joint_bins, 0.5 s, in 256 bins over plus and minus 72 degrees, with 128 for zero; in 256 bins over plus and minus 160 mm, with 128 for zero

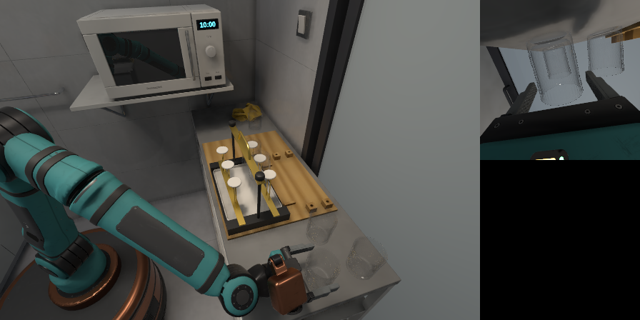R joints 51 18 108 120 42 -135, 719 -594 856, 95 -24 -17, 24 97 0, 95. Base. Camera 421 -724 1420, 39 67 -63, 85 -52 -3

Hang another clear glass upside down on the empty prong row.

128 128 128 128 128 129 158 128 128 128
